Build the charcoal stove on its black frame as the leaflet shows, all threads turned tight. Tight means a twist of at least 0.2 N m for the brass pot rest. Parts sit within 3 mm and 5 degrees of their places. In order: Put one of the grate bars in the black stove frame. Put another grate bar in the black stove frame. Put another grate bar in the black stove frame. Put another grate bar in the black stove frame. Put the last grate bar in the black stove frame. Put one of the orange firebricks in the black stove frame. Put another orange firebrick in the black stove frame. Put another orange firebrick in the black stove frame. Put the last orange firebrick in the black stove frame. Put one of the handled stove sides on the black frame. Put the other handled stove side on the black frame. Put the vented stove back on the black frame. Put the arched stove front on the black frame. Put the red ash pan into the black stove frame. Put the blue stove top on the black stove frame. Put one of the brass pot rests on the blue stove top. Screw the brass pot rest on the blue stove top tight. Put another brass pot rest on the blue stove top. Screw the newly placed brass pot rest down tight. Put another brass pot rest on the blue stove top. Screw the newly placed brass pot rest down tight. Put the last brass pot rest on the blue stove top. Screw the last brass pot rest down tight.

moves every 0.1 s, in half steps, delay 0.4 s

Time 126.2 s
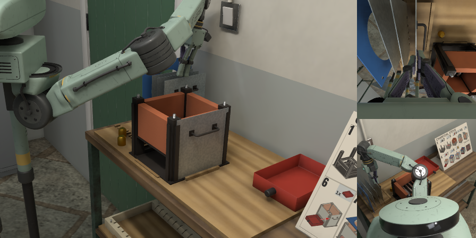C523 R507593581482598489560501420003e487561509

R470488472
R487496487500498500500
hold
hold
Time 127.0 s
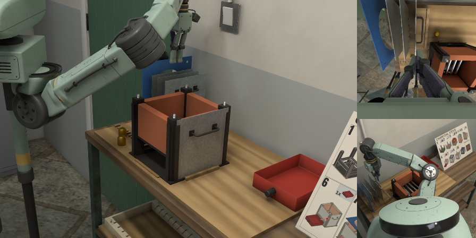C523 R501582576497600498561500421000e480554496

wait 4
R515510513500502500516
R528520526
R526526526500502500500
R517524517500502500500
R508514505
hold
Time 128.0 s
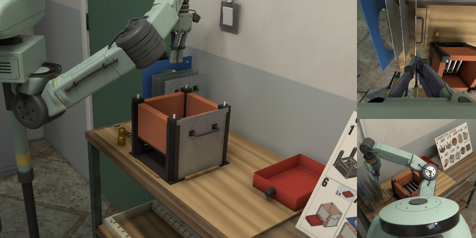C523 R502583577497600498560500420000e480554497

hold
hold
hold
hold
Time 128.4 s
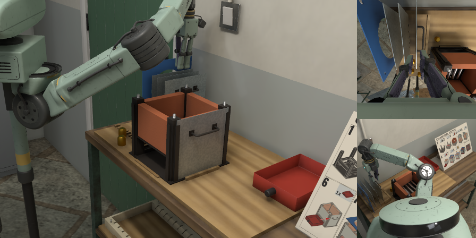C523 R506587581496600498559500420016e482556501

hold
R502508502496500506500
R502518504493500513500
R504526506489500517500
R506530504487500521500
R506532504489500519500
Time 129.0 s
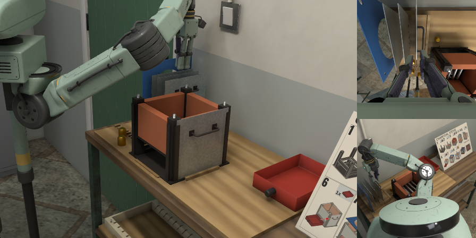C523 R506587581496600498559500420016e482556501

R504532504491500515500
R502528502493500509500
R502522502494498506500
R502512500
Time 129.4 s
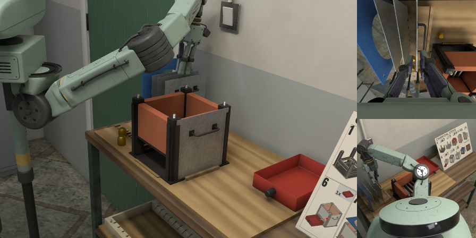C523 R507593581483598490559502419016e485560507

hold
R500500500
R500500500500502500484
hold
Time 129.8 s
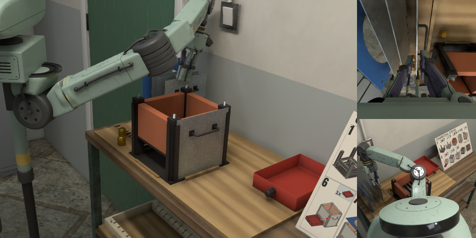C523 R508599582476596485560502420016e488563511

R500500500
hold
hold
hold
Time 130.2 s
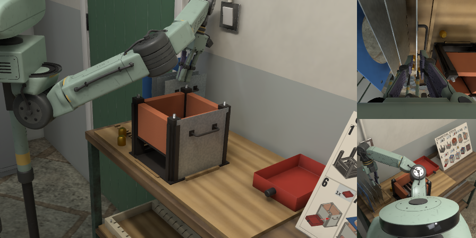C523 R508599582476596485559502419013e488564511

hold
hold
hold
hold
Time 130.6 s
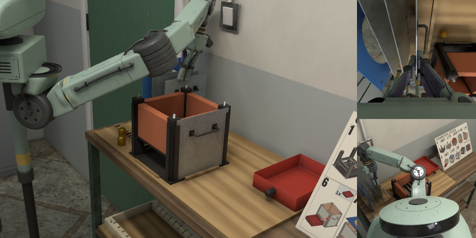C523 R508599582476596485559502420001e488564511

R498478498504500494500
R498458496509500487500
R494440496513500479500
R492436495514500477500
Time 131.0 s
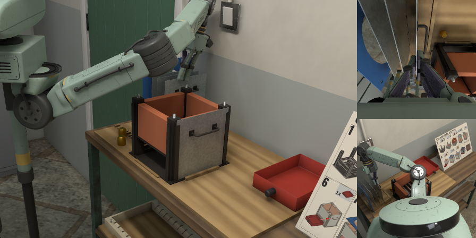C523 R508599582476596485560502420001e488564511

R491440493515498479500
R491448487511494483500
R497464482507484491500
R505476480506472496500
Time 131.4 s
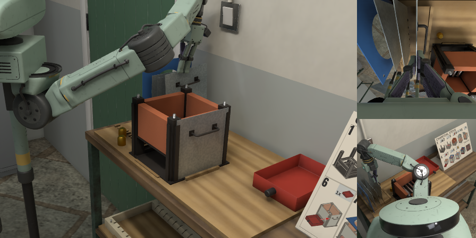C523 R507590581487599492560501420001e485559507

R514488477504464498500
R518492477504462496500
R523496480504464496500
R525498482504462494500
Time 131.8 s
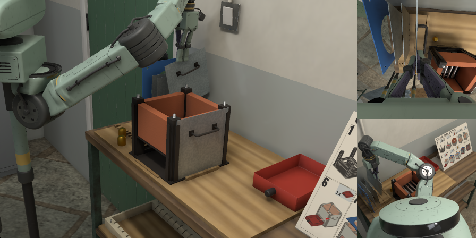C523 R506581578497600499566501425001e481554501

R529498482502460494500
R531498480502462494500
R533496482502462494500
R535496482499462492500
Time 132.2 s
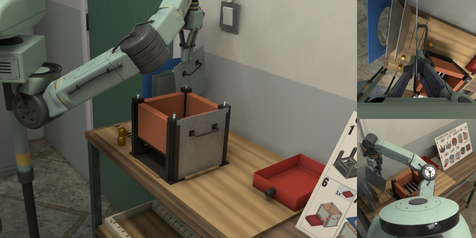C523 R510580574499600501584501446001e482557497

R537494483499462490500
R539492483497464490500
R543490481497462490500
R545488483495462490500
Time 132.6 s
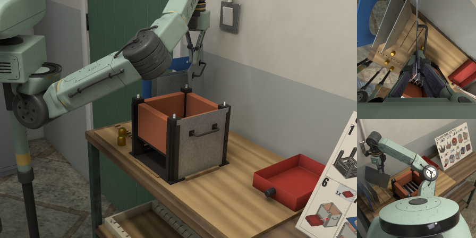C523 R517580570503600502596498472001e484561496

R547486483495464488500
R547484485493464486500
R547482485491464487500
R547480485491464489500
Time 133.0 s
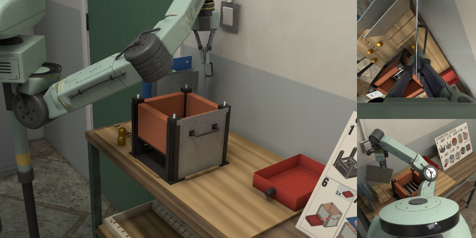C523 R526579566509600501600491500001e485562496

R543480485491464489500
R539480485491464487500
R531478488491464489500
R525478490491464491500
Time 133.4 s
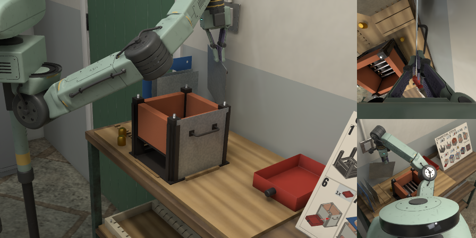C523 R536576563517598498595484527001e485561497

R515480491493462490500
R506482494493464492500
R500486496498478496500
R498492500
